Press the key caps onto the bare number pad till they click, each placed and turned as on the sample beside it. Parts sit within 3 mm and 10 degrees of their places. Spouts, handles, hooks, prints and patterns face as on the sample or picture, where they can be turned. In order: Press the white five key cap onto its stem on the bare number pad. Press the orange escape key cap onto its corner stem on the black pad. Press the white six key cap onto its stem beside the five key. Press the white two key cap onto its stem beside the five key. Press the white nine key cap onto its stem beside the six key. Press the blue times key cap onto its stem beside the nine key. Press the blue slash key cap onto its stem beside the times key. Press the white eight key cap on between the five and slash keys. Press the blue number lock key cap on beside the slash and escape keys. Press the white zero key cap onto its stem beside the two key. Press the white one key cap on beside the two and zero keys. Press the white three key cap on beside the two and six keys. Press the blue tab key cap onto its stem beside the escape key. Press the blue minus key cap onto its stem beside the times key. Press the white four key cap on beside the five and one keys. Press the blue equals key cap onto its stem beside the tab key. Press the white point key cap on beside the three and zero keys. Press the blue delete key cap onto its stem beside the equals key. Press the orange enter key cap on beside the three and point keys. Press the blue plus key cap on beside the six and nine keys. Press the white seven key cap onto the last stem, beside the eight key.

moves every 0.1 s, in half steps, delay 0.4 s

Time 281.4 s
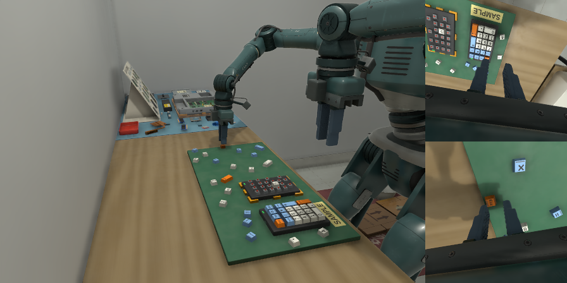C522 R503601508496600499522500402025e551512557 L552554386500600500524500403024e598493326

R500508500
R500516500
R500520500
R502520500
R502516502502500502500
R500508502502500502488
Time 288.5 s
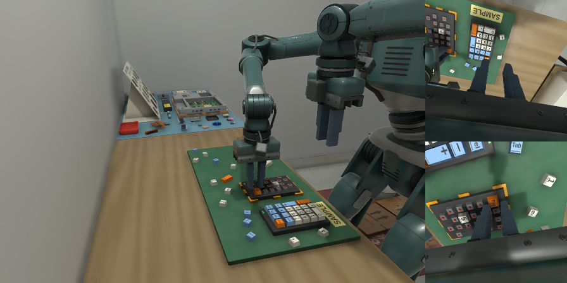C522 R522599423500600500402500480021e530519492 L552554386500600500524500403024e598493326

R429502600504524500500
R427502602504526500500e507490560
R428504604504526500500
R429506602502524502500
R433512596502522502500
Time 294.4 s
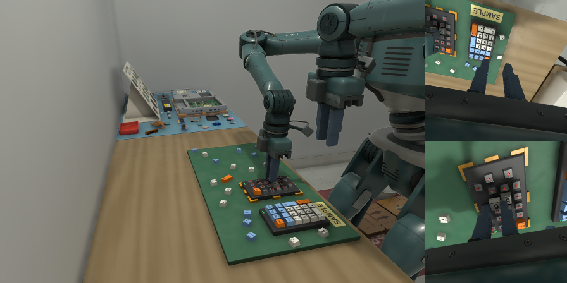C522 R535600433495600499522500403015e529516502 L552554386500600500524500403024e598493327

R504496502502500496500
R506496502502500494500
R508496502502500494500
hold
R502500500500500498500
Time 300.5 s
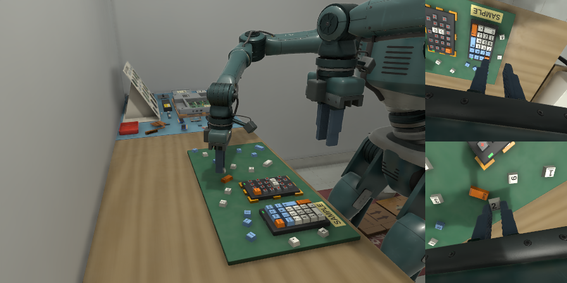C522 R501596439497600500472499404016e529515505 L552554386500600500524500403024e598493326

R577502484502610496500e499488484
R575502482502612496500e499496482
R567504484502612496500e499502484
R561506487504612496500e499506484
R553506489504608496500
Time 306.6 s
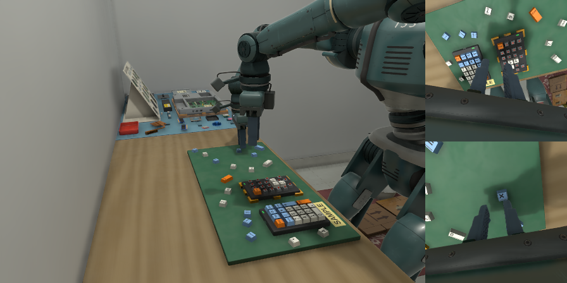C522 R520601496504600501489500599025e548511554 L520565415501600503527497596024e568487360

L475572523500408498500
L479558519500424498500
L483544515500440498500
L489530511500460498500
L494518506502476500500e498520504
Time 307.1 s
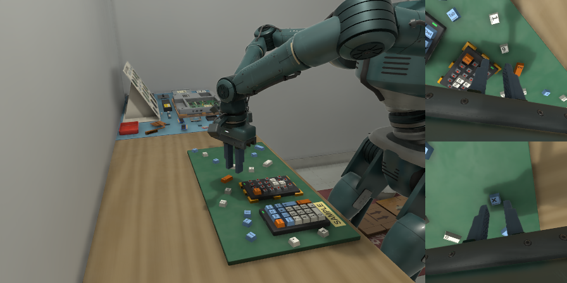C522 R519602499505600501489500599025e550512556 L508590426501600504426498567024e558501377

Le500512494
L500502500500498500500
hold
hold
L500508498
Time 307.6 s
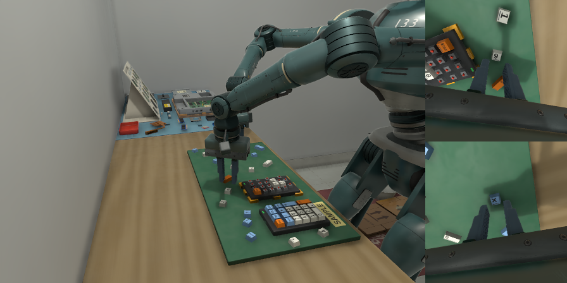C522 R519602499505600501489500599025e550512556 L505600429501600505405499531024e557510384

L500514498500500498500
L500520500
L500522502
L502522500
L500516500
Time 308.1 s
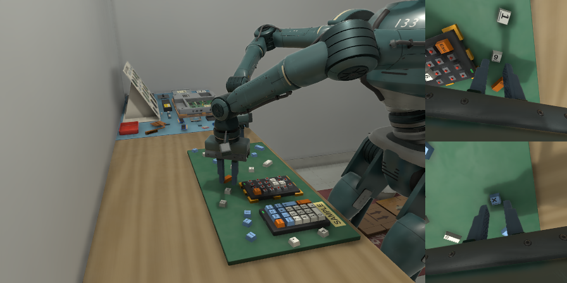C522 R519602499505600501489500599025e550512556 L505601428501600505405499531024e557511384

L500510500
L500506500500500500488
hold
hold
hold
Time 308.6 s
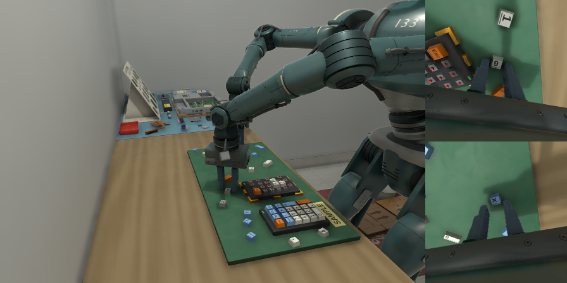C522 R519602499505600501489500599025e550512556 L505606429502600505405500531024e556515386

hold
L500498500500500500495
L500496500
L502490500
L506482500500506500500
L516466501498518500500
L530454502498532500500
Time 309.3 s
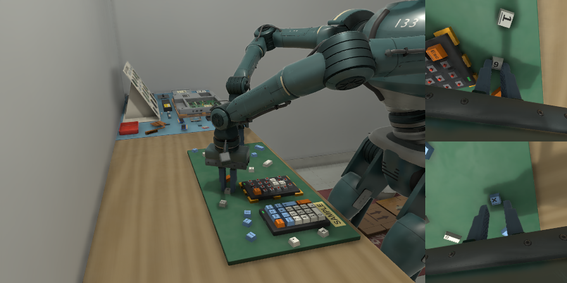C522 R519602499505600501489500599025e550512556 L505606429502600505405500531016e556516386

L550460503500550500500
L564474505500566500500
L574490506500578500500
L579500508500582500500
L570506506500572498500
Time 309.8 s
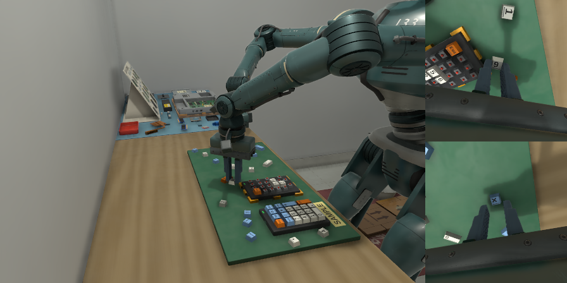C522 R519602499505600501489500599025e550512556 L510598429502600503412500547016e557509383

L556510505500558498500
L538508504500540498500
L522506501500522498500
L510502499500510500500
hold
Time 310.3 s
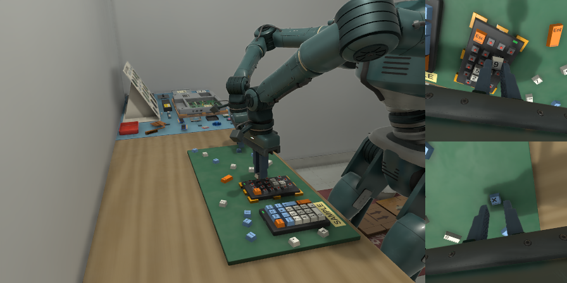C522 R519602499505600501489500599025e550512556 L527597431504600501457500590016e559502376

hold
hold
R500508500 L498506500
R502516500502502500500 L500510500
R502522500 L500512500502502500500
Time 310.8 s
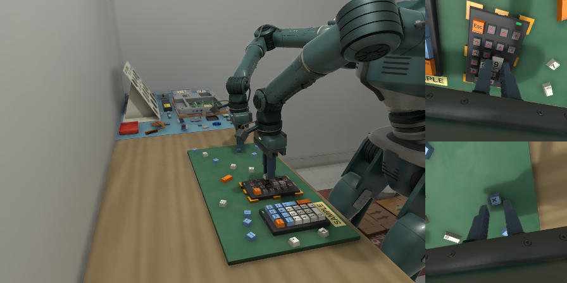C522 R519602499505600501489500599025e550512556 L533598431505600500477501597016e559502375

R500520500 L500512500
R500514502 L500508500
R500508502 L500504500
R500504500 L500502500
hold
hold
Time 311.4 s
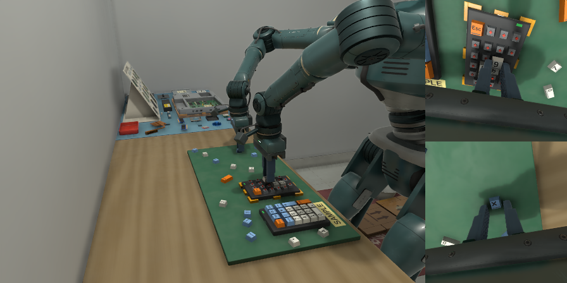C522 R519606499505600501490499600025e548513555 L533600431505600501478500597016e559504375

R500500500500500500487 L500500500500500500510
L500500500500500500504
hold
hold
hold
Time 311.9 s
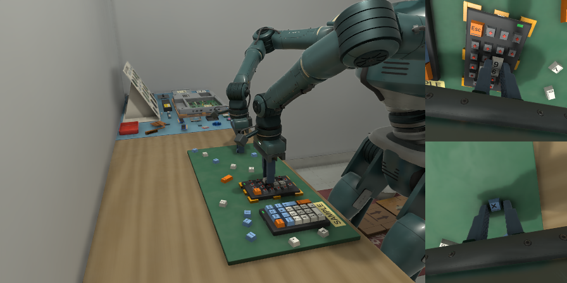C522 R519607499505600501490499600025e548514554 L533601431505600501478500597016e559504375

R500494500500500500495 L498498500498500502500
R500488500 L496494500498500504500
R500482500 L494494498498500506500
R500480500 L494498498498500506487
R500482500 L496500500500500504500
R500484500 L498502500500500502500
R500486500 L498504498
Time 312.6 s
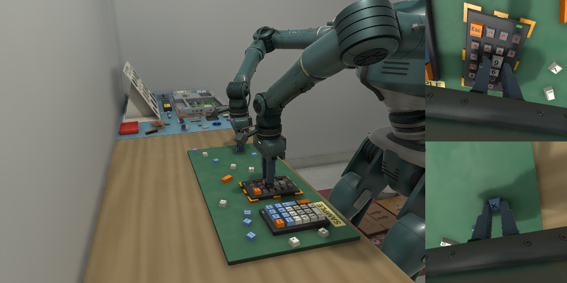C522 R519605499505600501490499600016e549513555 L533600431503600500478500597020e559503375

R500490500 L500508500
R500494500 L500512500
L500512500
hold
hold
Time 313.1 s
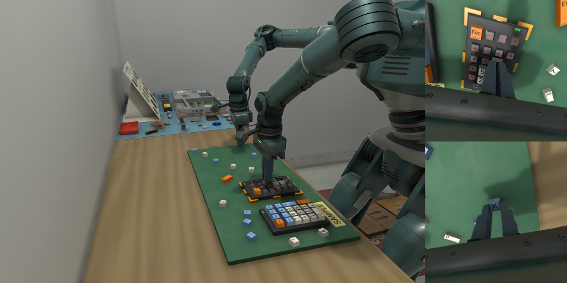C522 R519601499505600501490499600016e550512556 L532600431500600500478500597004e559502376

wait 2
R500492492 L500502498
R501482480 L498492494500498500521
R506480462500498500500 L491482482500492500500
R509482443500496500500e470490464 L486478469500484502500
R510490421500496500500e457490446 L477486449498474502500e510482471
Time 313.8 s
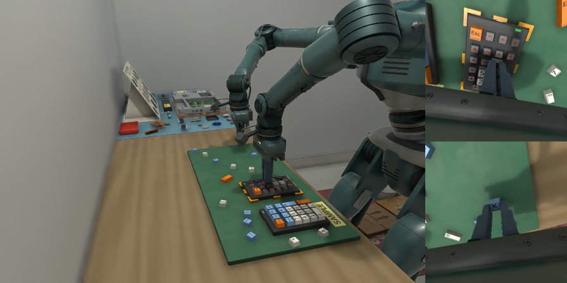C522 R520600499505600501490499600016e550511556 L532601431500600500478500597004e558503376

R511496403500496500500e450496429 L468496434498468502500e510488467
R514500389500494500500e445502413 L458498418498460502500e513508451
R515502379498492500500e449504401 L455502404498452502500e519518439
R515502375498492500500 L455508404498452502500e519516447
R513502377500492500500 L457510412498456504500e516526455
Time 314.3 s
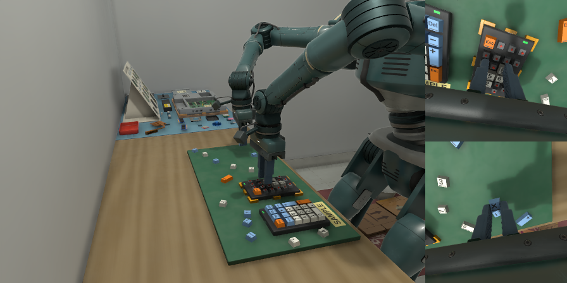C522 R521596487505600502488499599016e544509549 L529598424499600499466501594025e560500371

R514504385500494500500 L466514428498464504500e514528463
R512508397498494500500 L473516443498472502500e511524475
R509508415 L482512461498482502500
R508508433498496500500 L489508479498490502500
R506506456 L495504490500496500500
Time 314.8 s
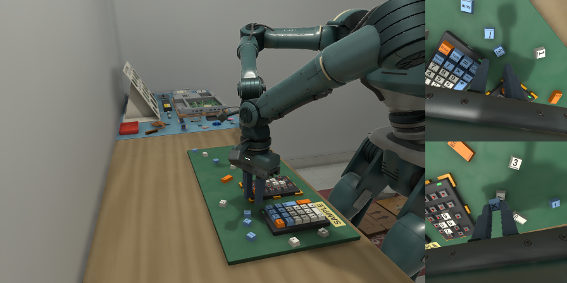C522 R525596454505600502481499598016e531510521 L518599400497600497431501573025e565504358

R503504474 L498500498500498500500
R501502488
hold
hold
hold
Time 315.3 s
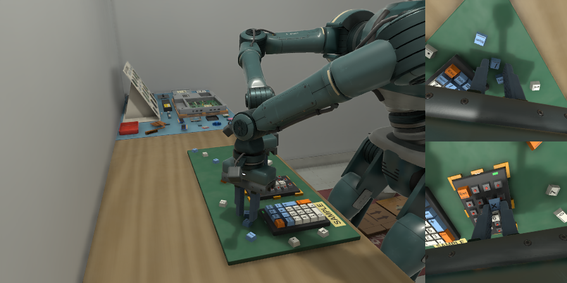C522 R528598433506600501477500597016e529514501 L514601390497600496421500561025e566508354

R500506502 L500508500
R500510502 L500516498
R498512500 L500522498
R500512498 L500520500
R500508500 L500514500
R500504500 L500508500
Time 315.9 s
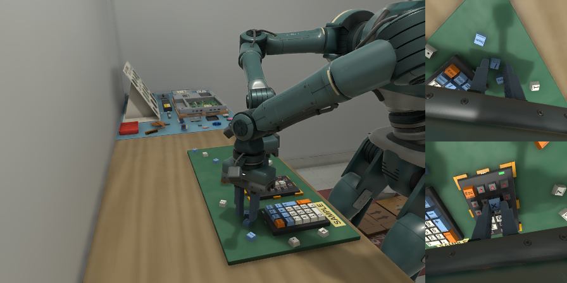C522 R529599431505600501477500597016e529515500 L513602391496600495421500561025e566508354

hold
hold
R500500500500500500510 L500500500500500500488
R500500500500500500504
hold
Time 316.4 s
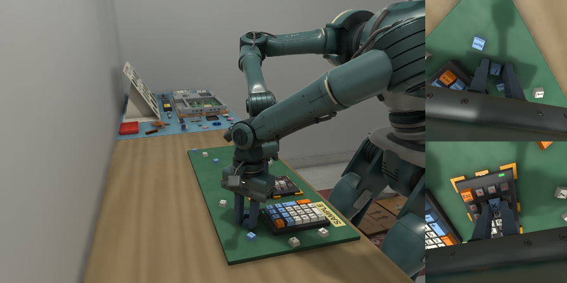C522 R529601431505600501477500597016e529516499 L513606390497600495421500561025e566511355

L500500500500500500495
hold
R496498500500500502500 L500494500
R494496498500500506500 L500488500
R494496498498500508500 L500482500
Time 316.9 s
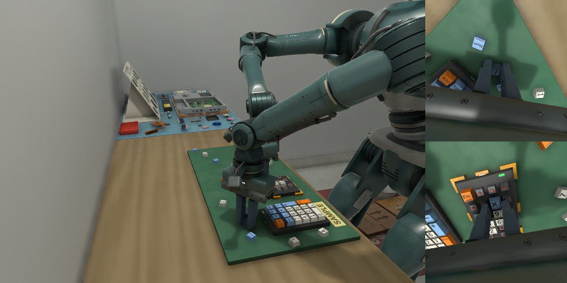C522 R529601431505600501477500597020e529516499 L514606390497600495421500561016e566511355

R494496498498500506487 L500480500
R496498500498500504500 L500482500
L500484500
R500506500 L500486500
R500510500 L500490500
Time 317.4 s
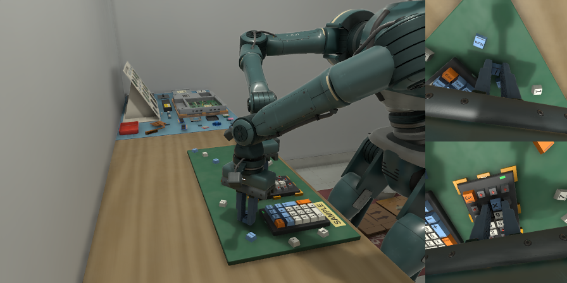C522 R527601431501600500478500597020e529516499 L513603390496600495421500561016e566509354

R500512500 L500494500
R500512500
hold
hold
R500512502
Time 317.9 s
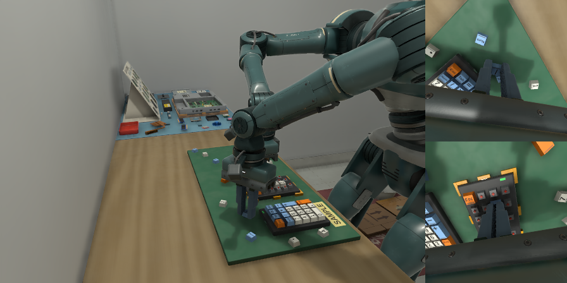C522 R527601431500600500477500597003e529516499 L514600390497600495421500561016e567507353

hold
hold
L498500498
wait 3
R498504502 L498502500
R496494506502500500522 L498500500500502500500
R489484519502498500500 L500492502500508500500
R482478531 L502482504500518498500
R473486548500498498500 L505480510500534498500
R461496562500496498500 L507484514500552496500
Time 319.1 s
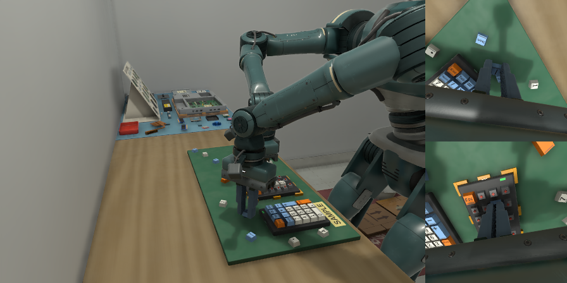C522 R527601431500600500477500597003e529516499 L513600390496600495420500561016e567507353

R450500581500496498500 L509492518498574496500
R443500593500496498500 L509498522498590496500
R437500602502494498500 L513500527500602494500
R436502606502494498500e516492567 L516500531500608494500e495500510
R436504608502494496500 L516500535500610494500
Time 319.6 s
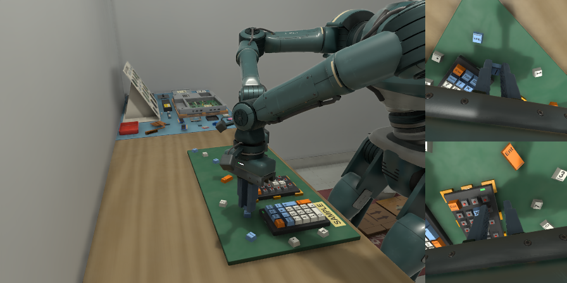C522 R521598441501600501475500597025e529513509 L514596392497600496439501579016e567505353

R436506606500494498500 L518500539502612496500
R439510597500494498500 L522502543502612496500
R447512585502494498500 L523500547502612496500
R458512568 L523500549502612496500
R467512554502498500500 L523502547504610496500
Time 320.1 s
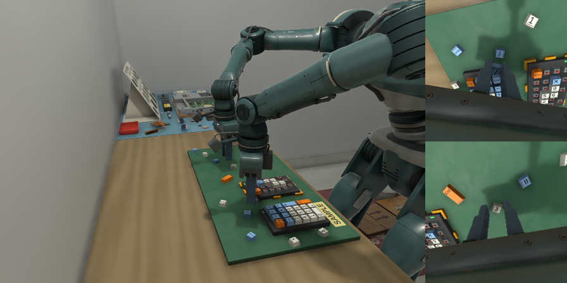C522 R504598469504600501470500596025e533512528 L517595399499600497528503596016e566506355

R476508535500498500500 L522502545504610496500e489506523
R485504523500498500500 L520504541504612496500e491504521
L518504537504612498500e493508516
L516506531506610498500e493510516
L513506527506606498500
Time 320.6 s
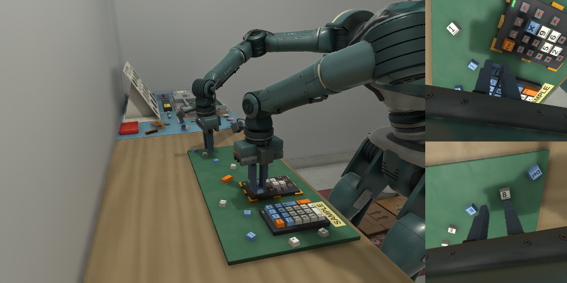C522 R491601490505600502467500594025e537515536 L523596412501600499597499524016e564509359

R500500500 L509506524506598498500
L507506520504582500500
L507504514504564500500
L507502510502542500500
L504502506502526500500
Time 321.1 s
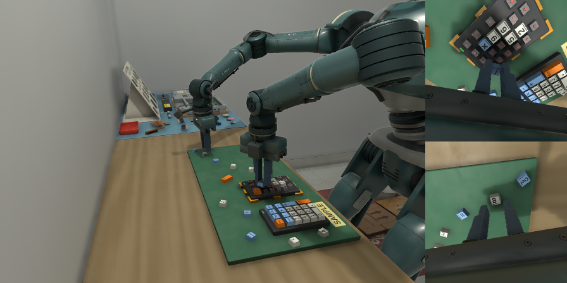C522 R489602493506600502466500594025e537516537 L528597422504600500571498429016e562511364

hold
L500500500500504500500
hold
hold
R500508500 L498506500
